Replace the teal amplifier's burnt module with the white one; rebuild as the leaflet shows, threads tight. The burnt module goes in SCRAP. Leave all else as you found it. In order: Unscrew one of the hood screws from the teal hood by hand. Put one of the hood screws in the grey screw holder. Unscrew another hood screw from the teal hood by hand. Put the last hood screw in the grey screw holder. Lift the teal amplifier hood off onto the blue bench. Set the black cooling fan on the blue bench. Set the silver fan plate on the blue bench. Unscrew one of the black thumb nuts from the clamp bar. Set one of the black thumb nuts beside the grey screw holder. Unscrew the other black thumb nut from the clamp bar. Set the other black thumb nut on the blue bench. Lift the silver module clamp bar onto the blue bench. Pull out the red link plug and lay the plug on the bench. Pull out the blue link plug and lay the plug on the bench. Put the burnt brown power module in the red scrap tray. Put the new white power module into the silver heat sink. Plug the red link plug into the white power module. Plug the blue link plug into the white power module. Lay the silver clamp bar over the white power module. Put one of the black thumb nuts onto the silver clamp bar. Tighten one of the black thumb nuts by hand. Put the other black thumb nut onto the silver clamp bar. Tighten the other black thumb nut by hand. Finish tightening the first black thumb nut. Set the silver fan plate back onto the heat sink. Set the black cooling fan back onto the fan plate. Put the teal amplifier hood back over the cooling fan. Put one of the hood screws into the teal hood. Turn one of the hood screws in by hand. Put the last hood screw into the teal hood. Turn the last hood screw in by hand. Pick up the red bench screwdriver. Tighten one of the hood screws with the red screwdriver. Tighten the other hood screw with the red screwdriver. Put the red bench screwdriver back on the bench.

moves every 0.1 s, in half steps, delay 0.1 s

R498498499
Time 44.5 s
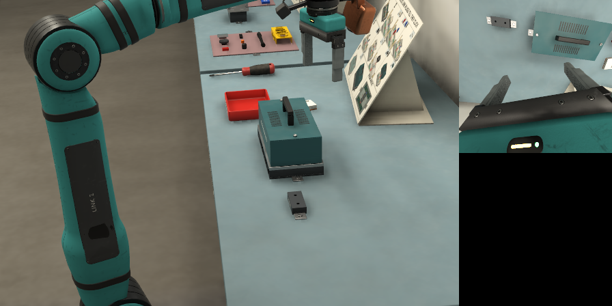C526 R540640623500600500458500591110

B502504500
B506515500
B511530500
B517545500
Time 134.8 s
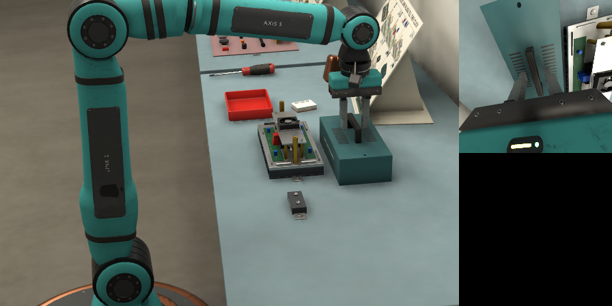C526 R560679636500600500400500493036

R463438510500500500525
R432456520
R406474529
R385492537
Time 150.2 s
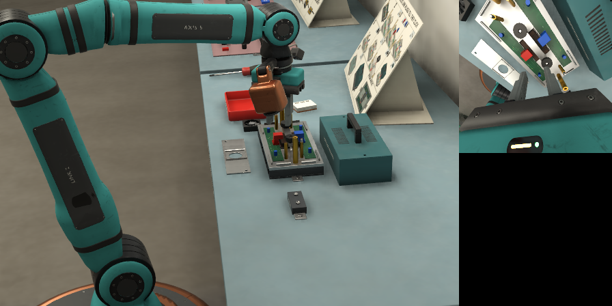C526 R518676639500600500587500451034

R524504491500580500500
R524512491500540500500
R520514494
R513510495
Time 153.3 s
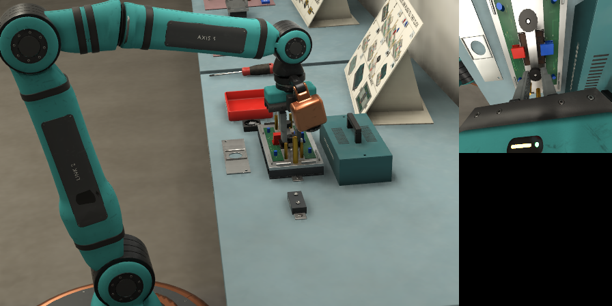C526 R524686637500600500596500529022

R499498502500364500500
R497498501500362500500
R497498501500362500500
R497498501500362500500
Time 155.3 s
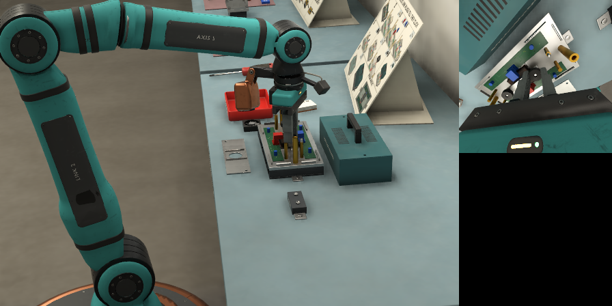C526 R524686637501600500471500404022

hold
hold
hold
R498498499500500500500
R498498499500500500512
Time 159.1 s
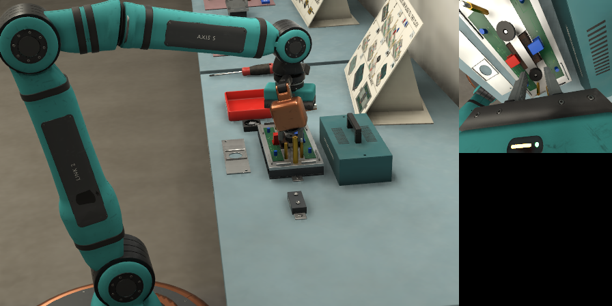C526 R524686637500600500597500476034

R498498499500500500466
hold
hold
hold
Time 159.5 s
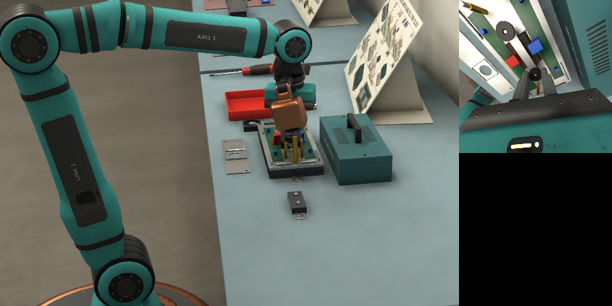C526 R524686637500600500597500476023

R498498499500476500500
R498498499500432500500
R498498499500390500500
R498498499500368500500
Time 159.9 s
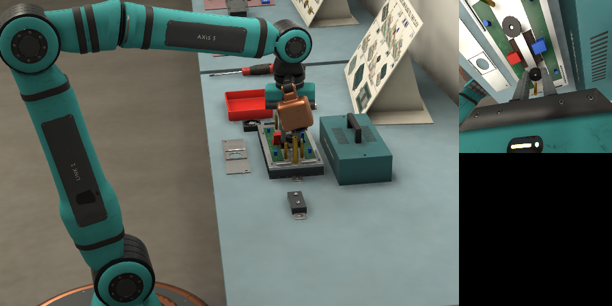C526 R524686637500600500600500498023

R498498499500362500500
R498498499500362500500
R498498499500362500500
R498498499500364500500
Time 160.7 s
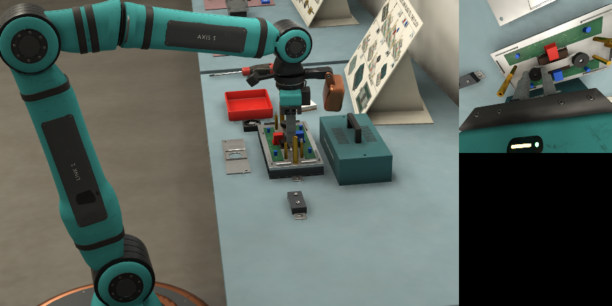C526 R524685637500600500494500600023

R498498499500362500500
R498498499500362500500
R498498499500364500500
R498498499500364500500
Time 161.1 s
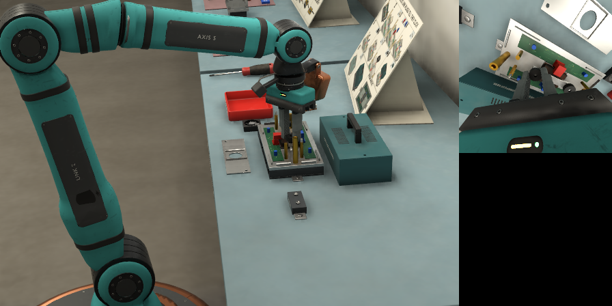C526 R524685637500600500423500563023

R498498499500362500500
R498498499500362500500
R498498499500362500500
R498498499500362500500
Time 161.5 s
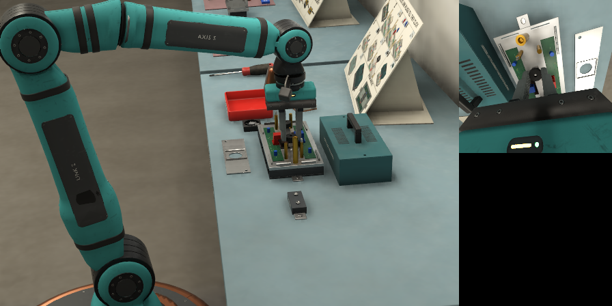C526 R524685637500600500401500486023

R498498499500362500500
R498498499500362500500
R498498499500362500500
R498498499500362500500
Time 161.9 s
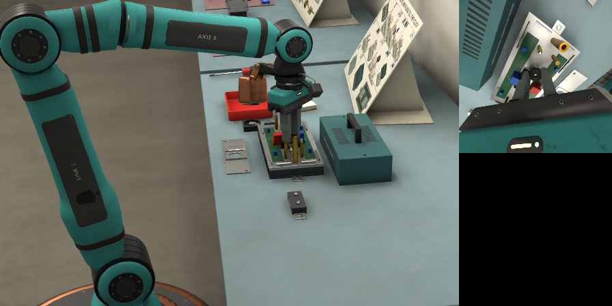C526 R524685637500600500443500418023

R498498499501388498500
R498498499501432498500
hold
R498498499500494500500
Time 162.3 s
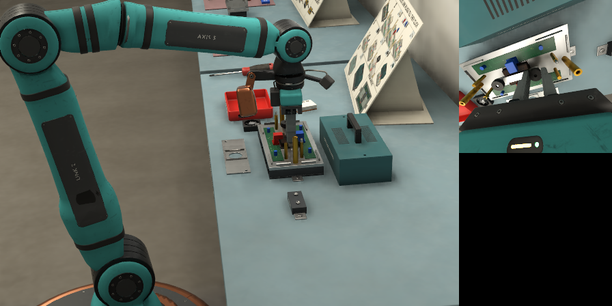C526 R524685637500600500499500400023

hold
hold
R498498499500500500511
hold
hold
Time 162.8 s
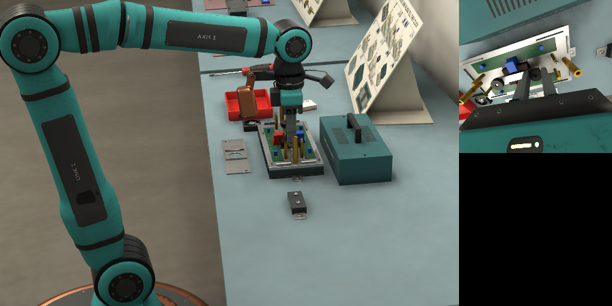C526 R524685637500600500500500400030

hold
R497498501500524500500
R497498501500568500500
R498498499500610500500
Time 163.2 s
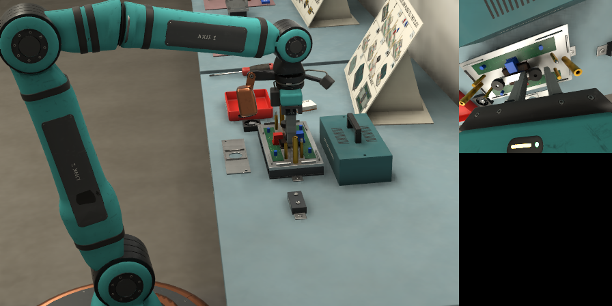C526 R524685637500600500494500400034

R498498499500632500500
R498498499501638498500
R498498499501638498500
R498498499501638498500
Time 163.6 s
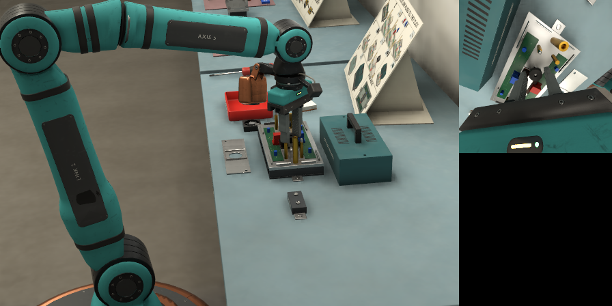C526 R524685637500600500426500432034

R498498499500638500500
R498498499500638500500
R498498499500638500500
R498498499501638498500
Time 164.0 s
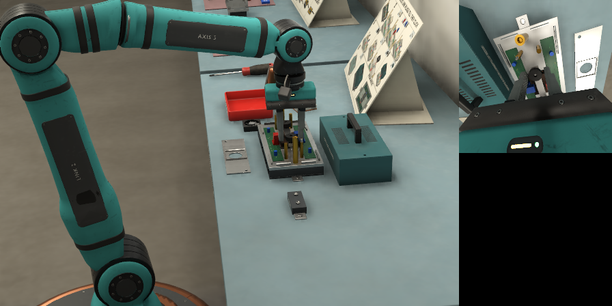C526 R524685637500600500400500508034

R498498499501638498500
R498498499501636498500
R498498499500636500500
R498498499500638500500
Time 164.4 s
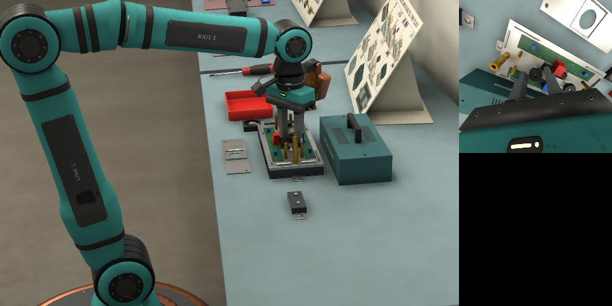C526 R524685637500600500438500579034

R498498499500638500500
R498498499501638498500
R497498501498636499500
R497498501498638499500
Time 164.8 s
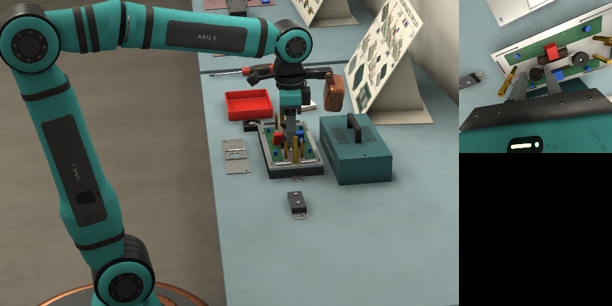C526 R524685637500600501516499599034

R497498501500638500500
R498498499500638500500
R498498499500638500500
R498498499500638500500
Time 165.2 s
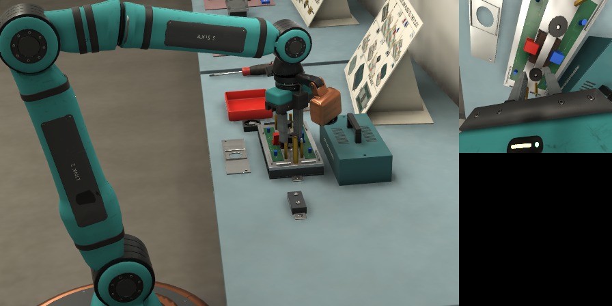C526 R523685637500600500584500555034

R498498499500638500500
R498498499500612500500
R500498500500568500500
hold
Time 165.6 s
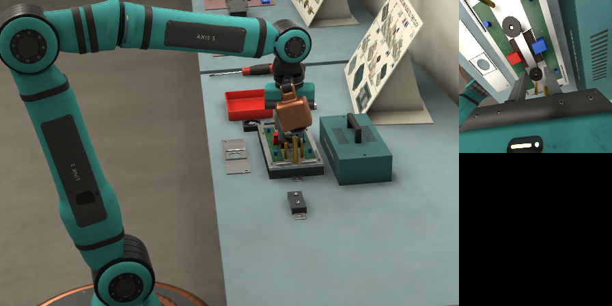C526 R523685637500600500598500482034

hold
hold
R498498499500500500466
hold
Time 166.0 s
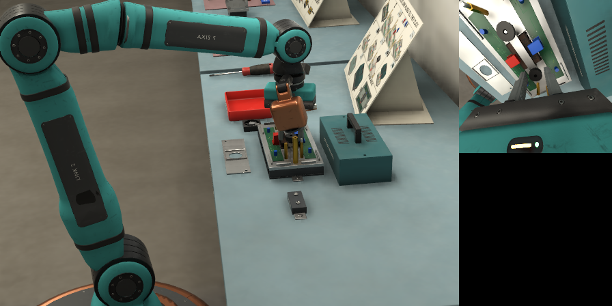C526 R524685637500600500597500476034

hold
hold
R498498499500492500500
R498498499500454500500
R498498499500410500500
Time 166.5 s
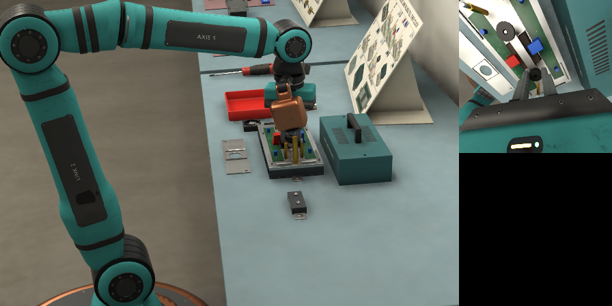C526 R524685637500600500597500477024

R498498499500376500500
R498498499500364500500
R498498499500362500500
R498498499500362500500
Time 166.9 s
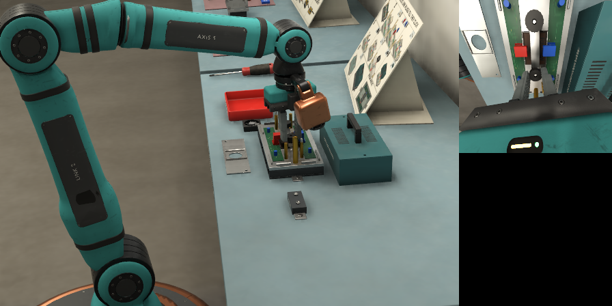C526 R524685637500600500593500538024

R498498499500362500500
R498498499500362500500
R498498499500362500500
R498498499500362500500
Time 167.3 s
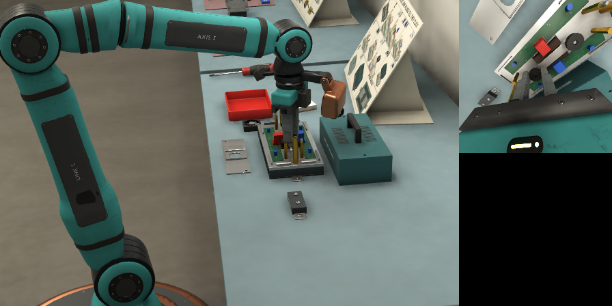C526 R524685637500600500535500594024

R498498499500362500500
R498498499500362500500
R498498499500364500500
R498498499500364500500
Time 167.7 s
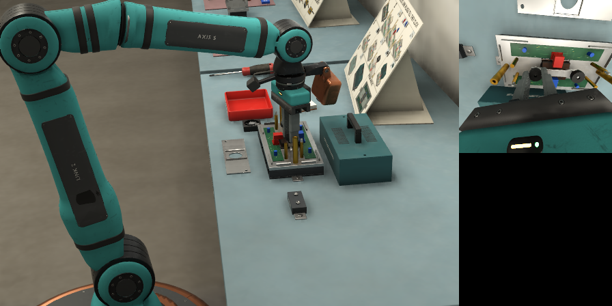C526 R524685637500600500455500589024

R498498499500362500500
R497498501500362500500
R497498501500362500500
R497498501500362500500
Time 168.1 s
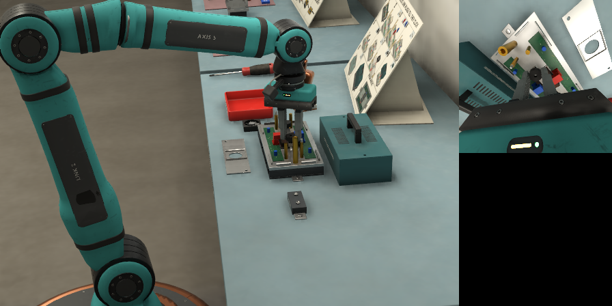C526 R524685637500600500404500527024

R497498501500362500500
R497498501500362500500
R497498501500362500500
R497498501500362500500
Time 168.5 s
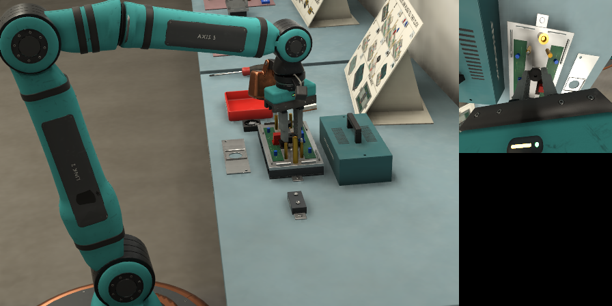C526 R524685637500600500415500448024

R497498501500362500500
R497498501500370500500
R497498501500408500500
hold
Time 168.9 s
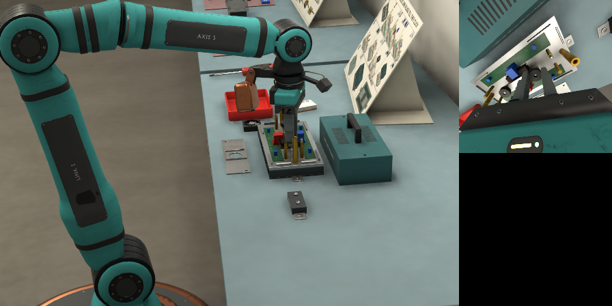C526 R524685637500600500480500402024

hold
hold
hold
R497498501500500500510
hold
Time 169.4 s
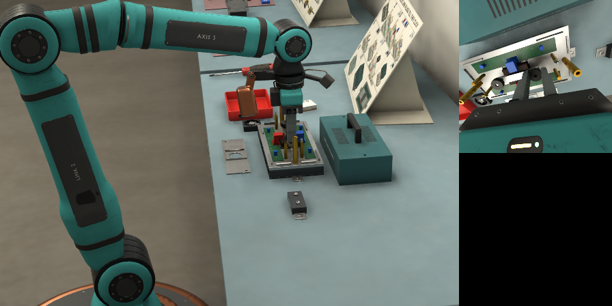C526 R524685637500600500501500400024

hold
R498498499
R498498499500526500500
R498498499500570500500
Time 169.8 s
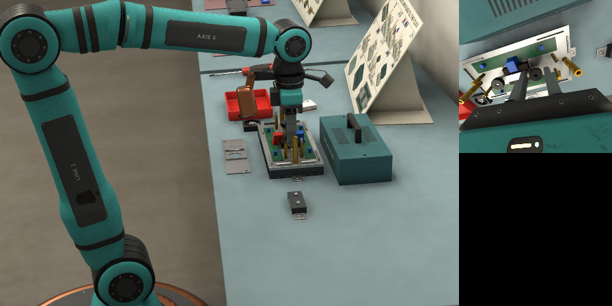C526 R524685638500600500501500400034

R498498499500610500500
R498498499500632500500
R498498499502636501500
R498498499501638498500
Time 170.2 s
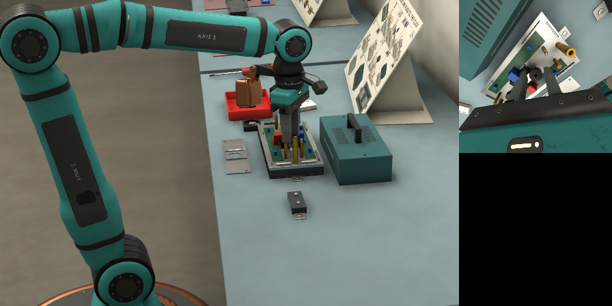C526 R524685638500600499442499419034

R498498499501638498500
R498498499501638498500
R498498499500638500500
R498498499500638500500
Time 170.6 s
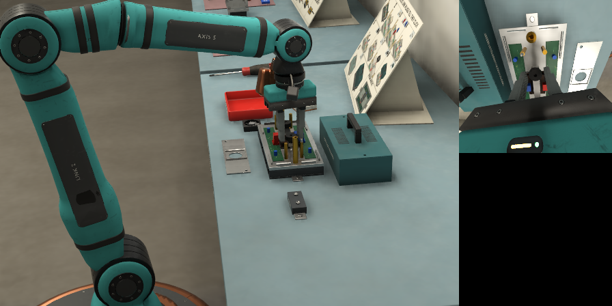C526 R524685637500600500401500488034

R498498499500638500500
R498498499501638498500
R498498499501638498500
R498498499501638498500
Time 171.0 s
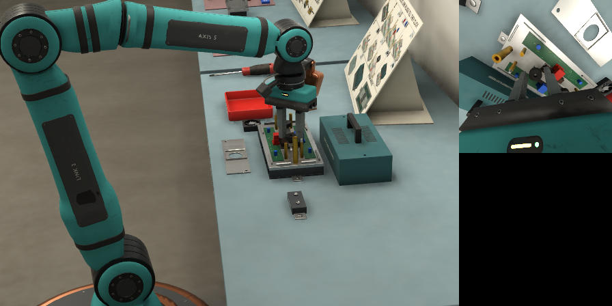C526 R524685637500600500424500565034

R498498499501636498500
R498498499500636500500
R498498499500636500500
R498498499500638500500
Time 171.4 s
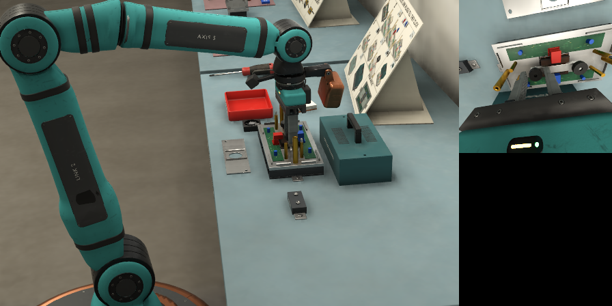C526 R524685637500600500495500600034

R498498499498638499500
R498498499498638499500
R497498501500638500500
R497498501500638500500
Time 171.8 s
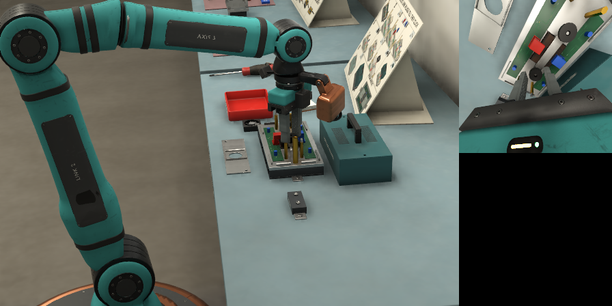C526 R524685637500600500571500571034

R498498499500638500500
R498498499500638500500
R498498499500612500500
R498498499500568500500
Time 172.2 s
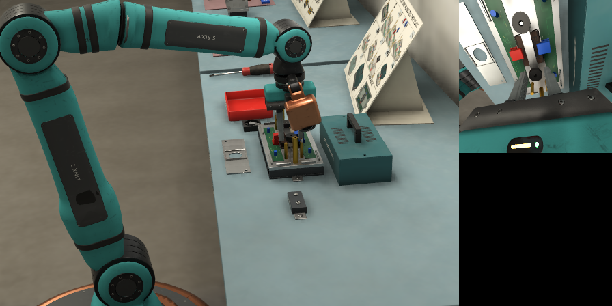C526 R524685637500600500600500496034

hold
hold
R498498499500500500500
R498498499500500500466
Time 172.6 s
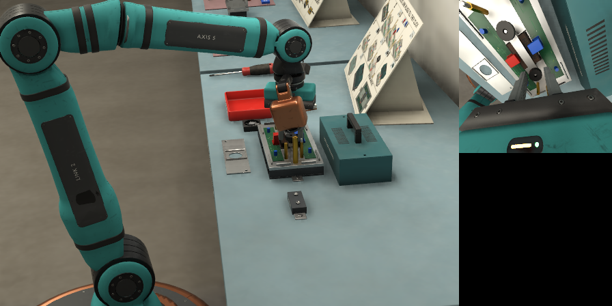C526 R524685637500600500597500476034

hold
hold
hold
R497498501500492500500
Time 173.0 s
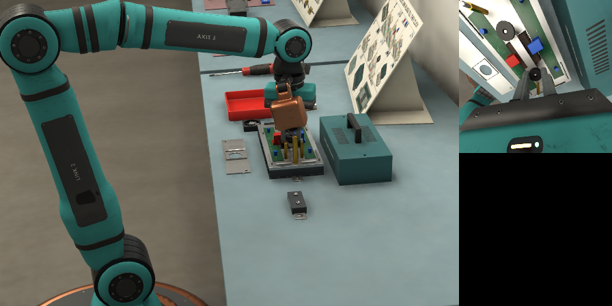C526 R524685637500600500597500476023

R497498501500454500500
R497498501500410500500
R497498501500376500500
R497498501500364500500
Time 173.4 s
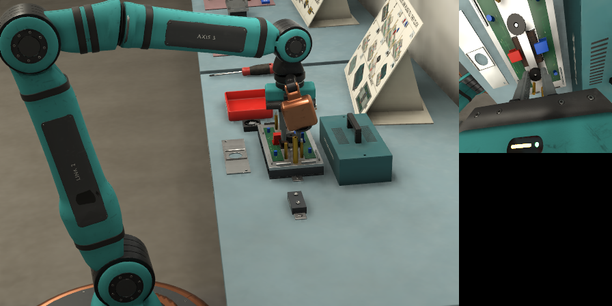C526 R524685637500600500600500507022

R497498501500360500500
R497498501500360500500
R498498499500360500500
R498498499500362500500
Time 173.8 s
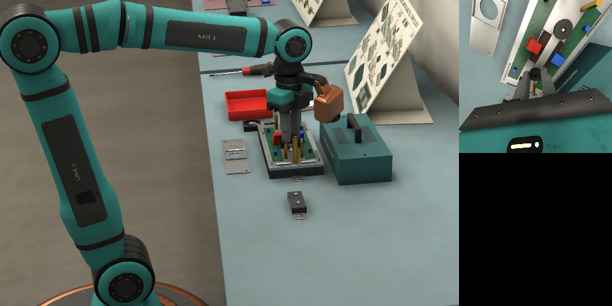C526 R524685637500600500562500578022

R498498499500362500500
R497498501500362500500
R497498501500362500500
R497498501500362500500
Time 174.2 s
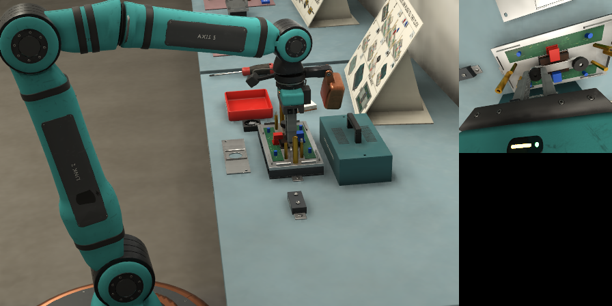C526 R524685637500600500484500599022

R498498499500362500500
R498498499500362500500
R498498499500362500500
R498498499500362500500
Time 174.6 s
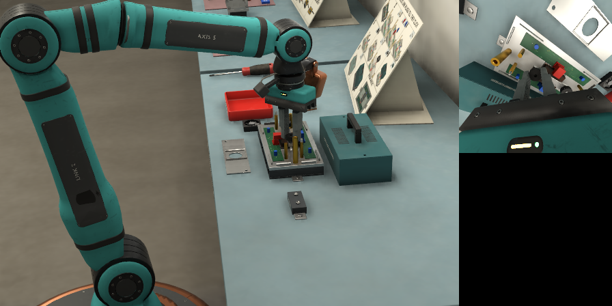C526 R524685637500600500417500555022

R498498499500362500500
R498498499500364500500
R498498499500364500500
R498498499500362500500
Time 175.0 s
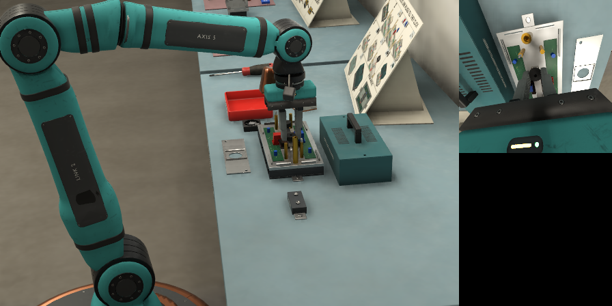C526 R524685637500600500403500476022

R498498499500362500500
R498498499500362500500
R498498499500362500500
R498498499500370500500
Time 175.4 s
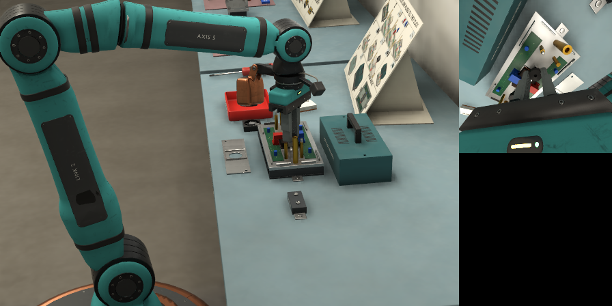C526 R524685637500600500452500413022

R498498499500408500500
hold
hold
R498498499500498500500
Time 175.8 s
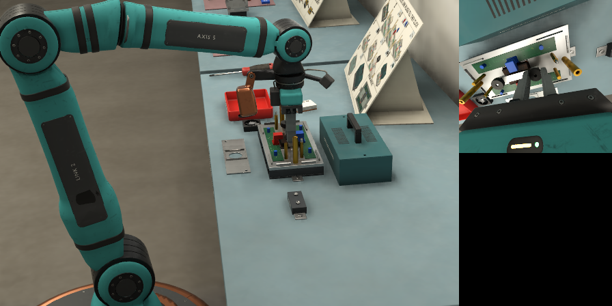C526 R524685637500600500500500400022

hold
hold
R498498499500500500512
hold
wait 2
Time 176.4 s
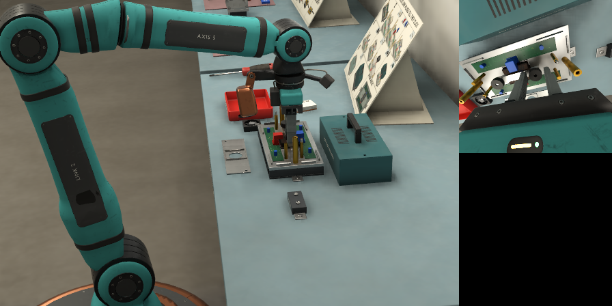C526 R524685637500600500501500400034

R498498499500508500500
R498498499500546500500
R498498499500590500500
R498498499500624500500
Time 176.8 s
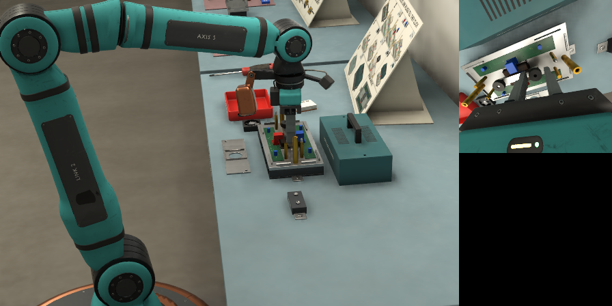C526 R524685637500600500487500401034

R498498499500636500500
R498498499500638500500
R497498501500638500500
R497498501501638498500
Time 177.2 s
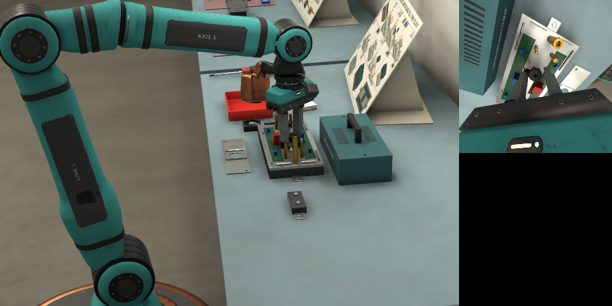C526 R524685637500600500420500440034

R498498499501638498500
R498498499501638498500
R498498499500638500500
R498498499500638500500
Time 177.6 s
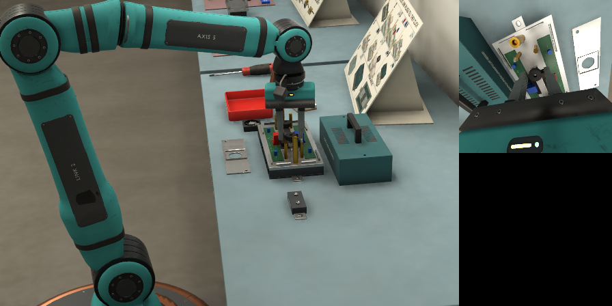C526 R524685637500600500402500519034

R498498499500638500500
R498498499501638498500
R498498499501638498500
R498498499501636498500
